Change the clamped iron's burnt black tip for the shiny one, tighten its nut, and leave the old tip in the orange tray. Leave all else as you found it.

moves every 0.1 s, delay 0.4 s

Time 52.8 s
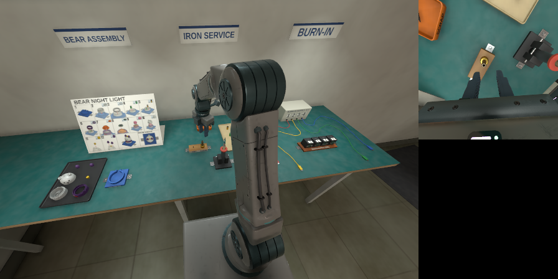C546 R489637386500600500572500431031e516533315

R501517500
R500508500
hold
hold
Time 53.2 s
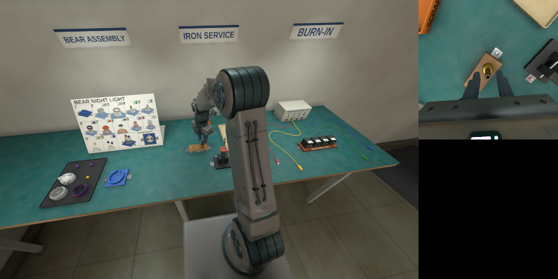C546 R489649386500600499576500435031e515538321

hold
R500500500500500500469
hold
hold
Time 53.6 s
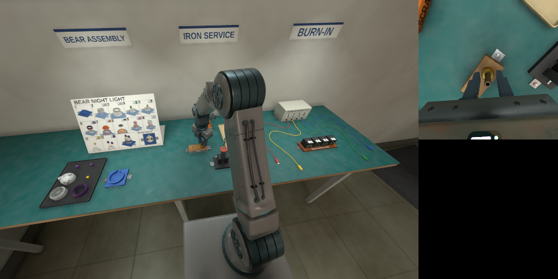C546 R489652386500600500576500435031e514538322

hold
R500499500
R499495500
R499488500
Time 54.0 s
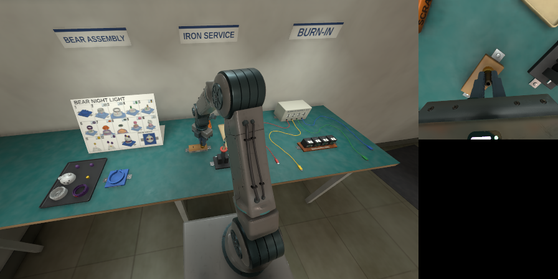C546 R488652386500600500576500435012e514538322

R499481499
R500474499
R501463499500499500500
R502453498500497500500
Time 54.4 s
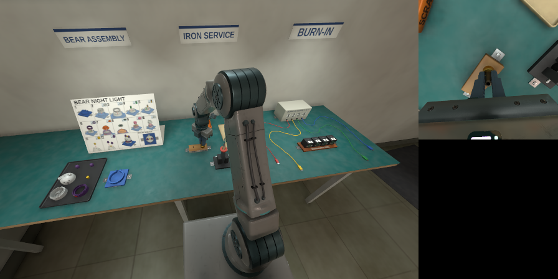C546 R488650386500600500576500435012e514537321

R505446495500495500500
R508445492500495500500
R513446488500495500500
R518449485500495500500
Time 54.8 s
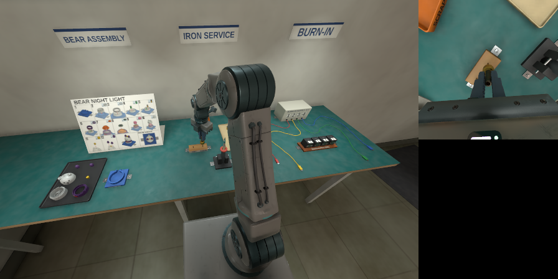C546 R489633386500600500578500437012e517533315

R523453480500495500500
R528459475499495499500
R533468470499495499500
R537477467500495500500
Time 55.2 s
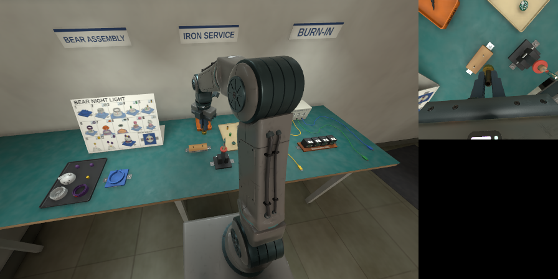C546 R495611381499600501582501443012e522527302

R536490468500495500500
R531500472499496500500
R520509482499497499500
R511511490
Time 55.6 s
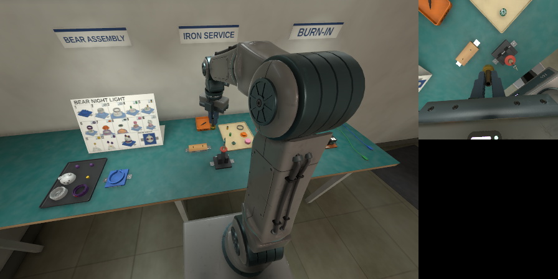C546 R506599370500600500586500449012e527522286

R505508496
R502503499500500500500
hold
hold
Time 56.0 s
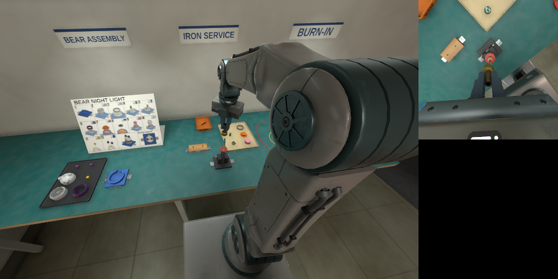C546 R516601362500600500588500453012e529521277

R499507500
R499514500
R500519500
R500519501
R500518500
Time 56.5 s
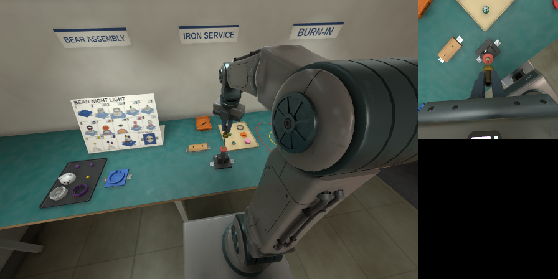C546 R516602361500600500588500453012e529521277

R500517500
R500519500
R500521500
R500519500
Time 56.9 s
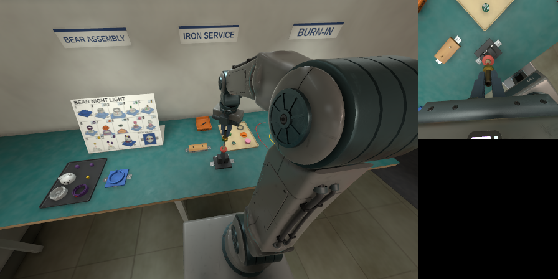C546 R516610361500600500588500453012e529521280

R500516500
R500513500
R500510500
hold
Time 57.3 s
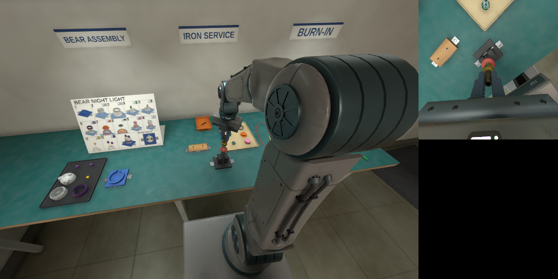C546 R516618361500600500588500453012e529521283

hold
R500500500
hold
R500500500500500500524
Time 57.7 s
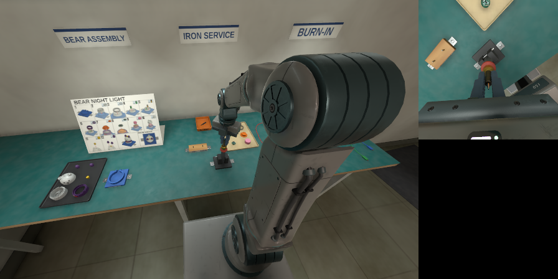C546 R516623361500600500588500453012e529522285

hold
R501500500
hold
R500501500
R499507499
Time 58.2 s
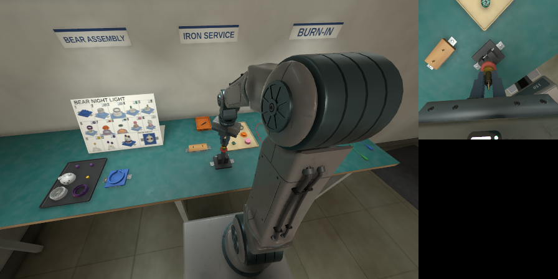C546 R516623361500600500588500453036e529522285

R499513499
R500515500
R500513500
hold
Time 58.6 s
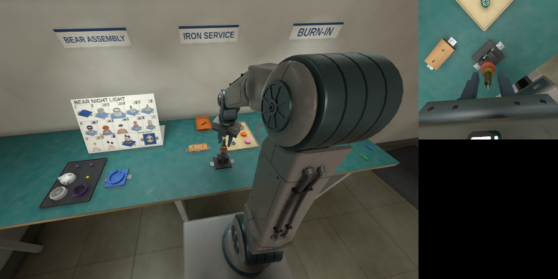C546 R516624361500600500588500453036e529522286

hold
R500500500
hold
R500500500500500500465
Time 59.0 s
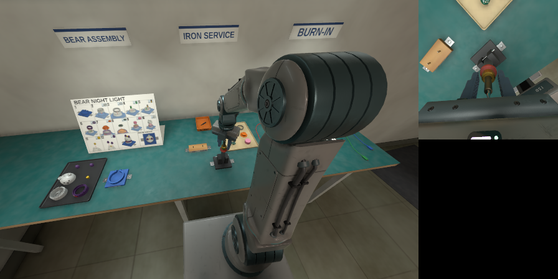C546 R516629361500600500588500453036e528522288

R500500500500503500500
R500500500500509500500
R500500500500529500500
R500500500500549501500
R500500500500561501500
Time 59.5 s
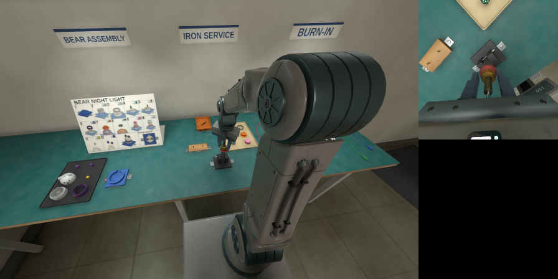C546 R516629361500600500588500452025e528522288

R500500500500563500500
R500500501500563500500
R500500501500563501500
R500500501500564500500
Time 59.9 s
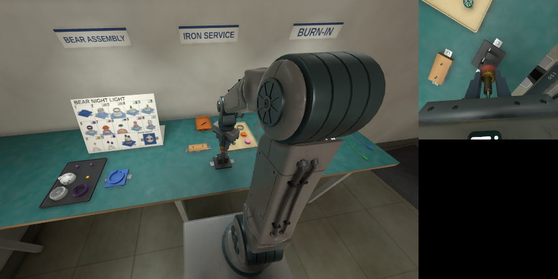C546 R516629361500600500555500417025e528522288

R500500501500564500500
R500500501501563500500
R500500501501563500500
R500500501500563501500
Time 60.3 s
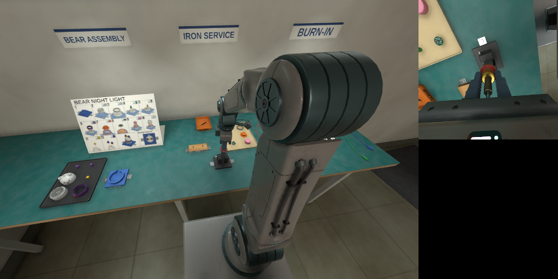C546 R516629361500600500469500405025e527522288

R500500501500563501500
R500500501501563500500
R500500501501564500500
R500500501500564501500
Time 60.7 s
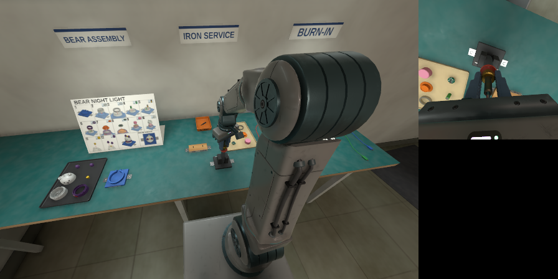C546 R516629361500600500406500465025e527522288

R500500501500563501500
R500500501501563500500
R500500501501563500500
R500500501501563500500
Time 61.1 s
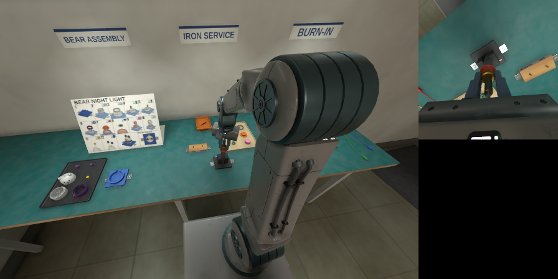C546 R516629361500600500414500552025e526522288

R500500501500563500500
R500500501501564501500
R500500501501560500500
R500500501500538500500
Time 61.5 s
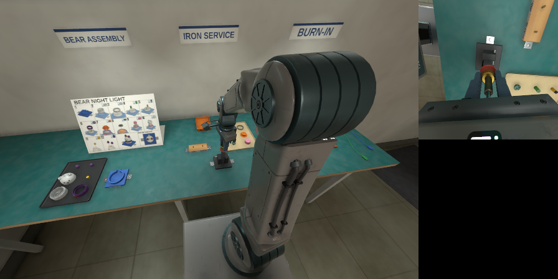C546 R516630361500600500487501599025e526522288

R500500500500515500500
hold
hold
R500500500500497500510
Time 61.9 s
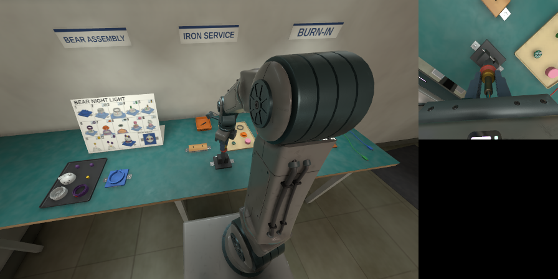C546 R516630361500600500566500575025e525522288

R500500500500490500500
R501500500500470500500
R501500500500450500500
R500500500500440500500
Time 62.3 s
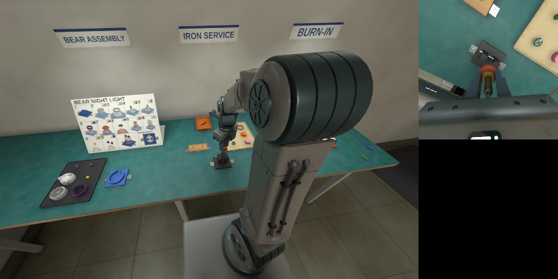C546 R516630361500600500570500572025e525522288

R500500500500437500500
R500499500500437500500
R500499500500437500500
R500500500500437500500
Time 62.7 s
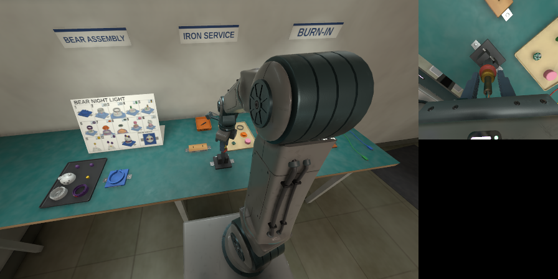C546 R516630361500600500527500596035e526522288

R500500500500437500500
R500500500500437500500
R500500500500436500500
R500500500500436500500
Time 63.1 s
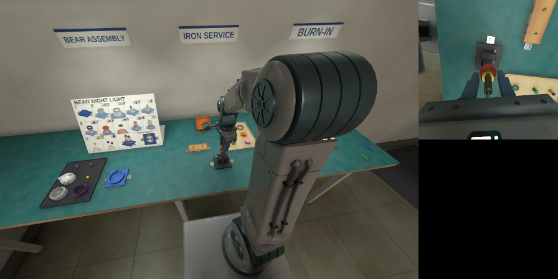C546 R516629361500600500442500581035e526522288

R500500500500437499500
R500500500501437499500
R500500500500437500500
R500500500500437500500
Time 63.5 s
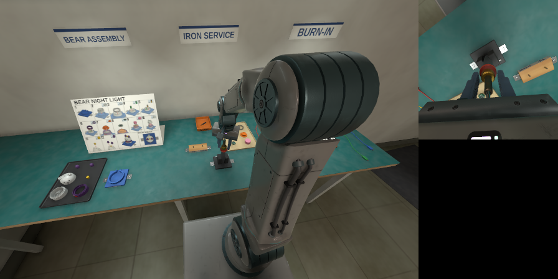C546 R516629361500600500400500505035e527522288

R500500500500437500500
R500500500500437500500
R501500500500437499500
R500500500500436499500
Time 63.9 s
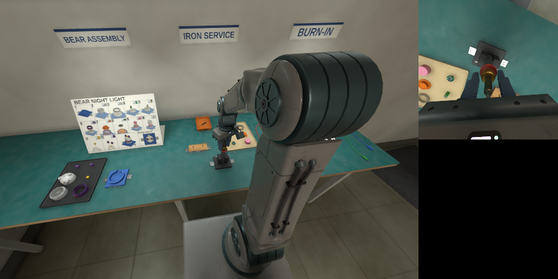C546 R516629361500600500434500425035e528522288

R500500500500436500500
R500500500500437500500
R501500500500441500500
R500500500500462500500
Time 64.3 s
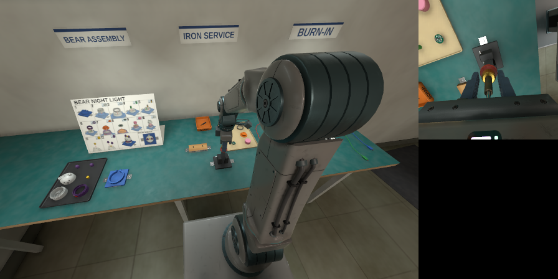C546 R516630361500600500517500402035e528522288

R500500500500485500500
hold
hold
R500499500500503500465
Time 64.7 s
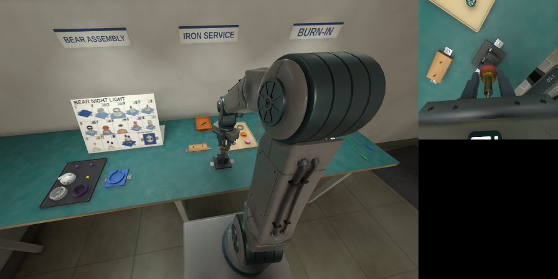C546 R516630361500600500585500448035e529522289

R500499500500509500500
R500500500500529500500
R500500500500550500500
R500500500500561500500
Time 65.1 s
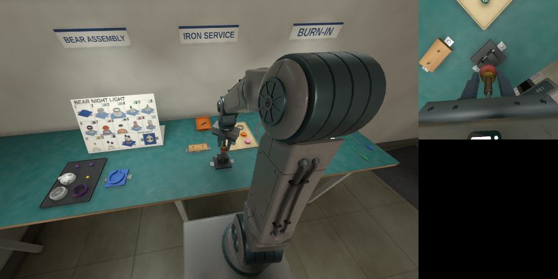C546 R516630361500600500588500452035e529522289

R500500500500563500500
R500500500500563500500
R499500500500563500500
R499500501500564501500
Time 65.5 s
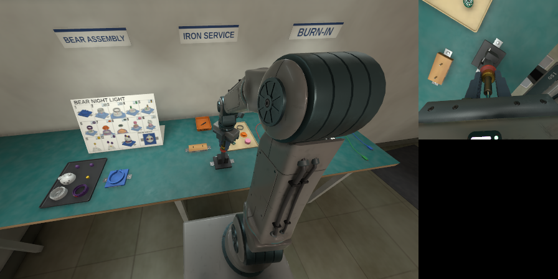C546 R516630361500600500555500416025e528522288

R499500501501564501500
R500500501501563500500
R500500501500563500500
R500500501500563500500
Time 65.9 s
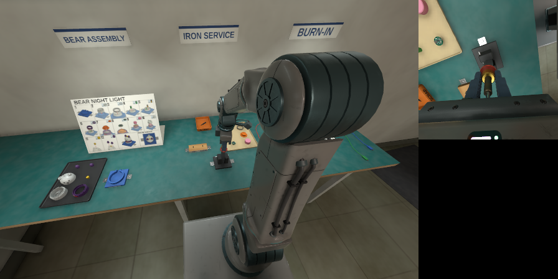C546 R516630361500600499459500409025e528522288

R500500501500563500500
R500500501500563501500
R500500501501564501500
R500500501501564500500
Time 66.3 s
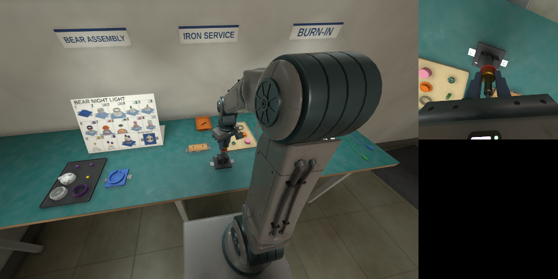C546 R516630361500600500406500465025e527522288

R500500501500563500500
R500500501500563501500e495500499
R500500501500563500500
R500500501500563500500
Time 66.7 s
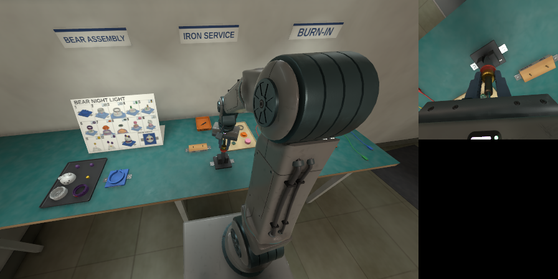C546 R516630361500600500414500552025e527522288

R500500501501564500500
R500500501501564500500
R500500501501559500500
R500500500501538500500
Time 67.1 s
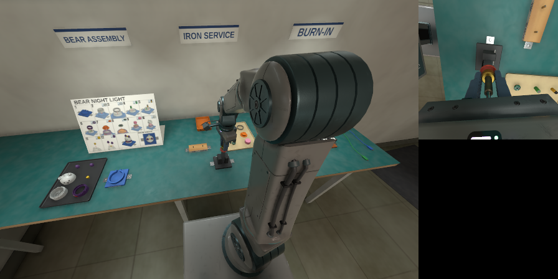C546 R516630361500600499486501599025e525522288

R500500500501516500500
hold
R500500500500500500500
hold
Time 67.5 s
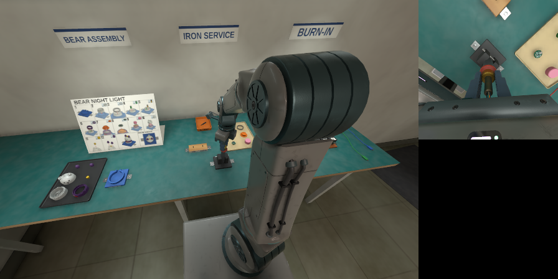C546 R516630361500600500568500573025e524522288

hold
R500500500500497500510
R500500500500490500500
R500500500500470500500
R501500500500450500500
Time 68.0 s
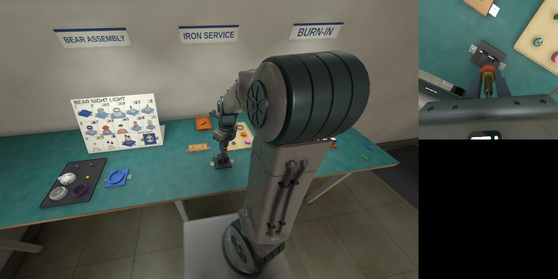C546 R516630361500600500570500572025e524522288

R501500500500440500500
R500500500500437500500
R500500500500437500500
R500500500500437500500
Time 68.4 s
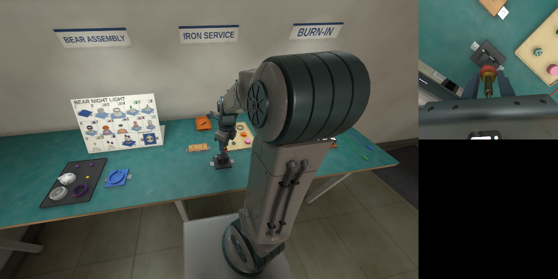C546 R516630361500600500537500593035e525522288

R500500500500437500500
R500500500500437500500
R500500500500437500500
R500500500500436500500
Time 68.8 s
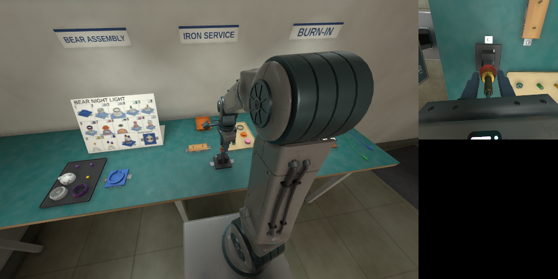C546 R516630361500600500451500587035e526522288

R500500500500436499500
R500500500500437499500
R500500500500437500500
R500500500500437500500
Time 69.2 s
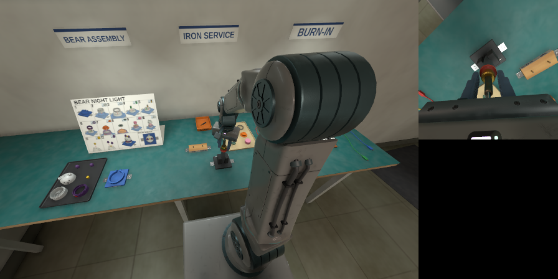C546 R516630361500600500401500516035e526522288

R500499500500437500500
R500499500500437500500
R500500500500437500500
R500500500500437500500
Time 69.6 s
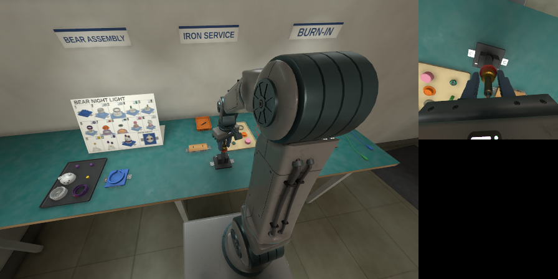C546 R516630361500600500434500425035e527522288

R500500500500436499500
R500500500501436500500
R500500500500437500500
R500500500500441500500
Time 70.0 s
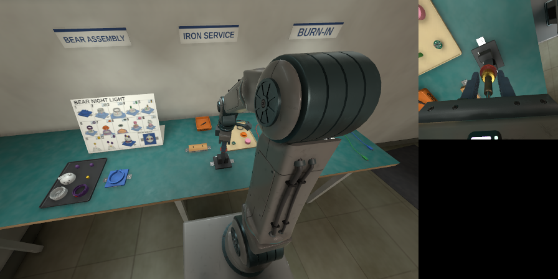C546 R516630361500600499506499400035e528522288

R500500501500462500500
R500500500500485500500
hold
hold
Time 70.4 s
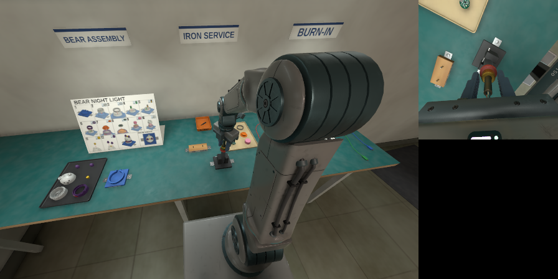C546 R516630361500600500581500441035e528522289

R501500500500503500465
R501500500500509500500
R500500500500529500500
R500501500500550500500
